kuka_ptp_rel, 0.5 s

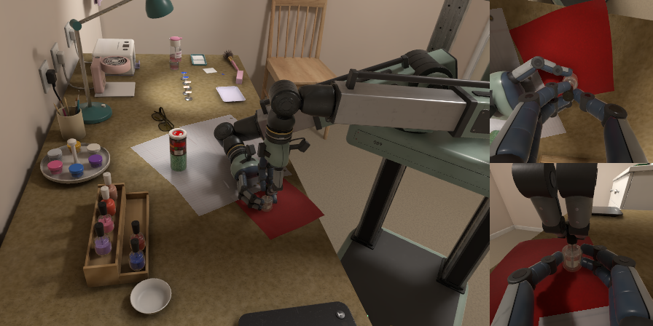R joints 56 66 130 65 -109 -34, 441 -378 22, 46 86 -23, 89 -46 3, 23, tips 0 -20 145, 12 21 146, -12 21 146. L joints -54 91 250 0 -91 -77, 448 -371 72, 0 -1 -100, 65 76 -1, 1, tips 0 9 144, 12 -9 146, -12 -9 146. Torso joints 544. Camera 1099 -67 656, -70 -41 -58, -55 83 8

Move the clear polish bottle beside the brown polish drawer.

R: GRIP(8.5)
L: PTP_REL {A1 0.05, A2 -0.62, A3 0.2, A4 0.02, A5 0.60, A6 -0.76}
L: GRIP(0.0)
